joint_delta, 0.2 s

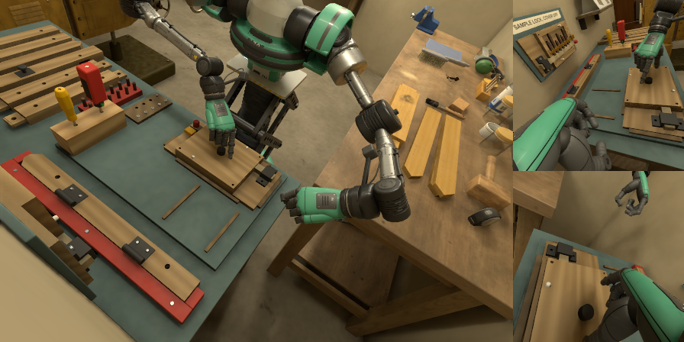R joints 95 25 -99 112 61 -48 37, 407 107 910, 3 3 -100, 49 87 4, 71, tips 15 -12 123, 16 105 124, 6 43 75, -10 40 66, -21 39 59. L joints 64 59 -35 61 107 -99 -48, 504 403 989, -28 -23 -93, -57 82 -3, 12, tips 18 -28 107, 18 -66 108, 7 -44 74, -10 -40 66, -21 -39 59. Torso joints 250. Base. Camera 907 410 1515, -61 -20 -77, -54 82 21

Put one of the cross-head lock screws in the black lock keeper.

R507535485531491510508486t500511501i499490501m500500500r500500500l500500499 L499501500502500501501501t500500501i500501501m500500500r500500500l500500499 B500500500
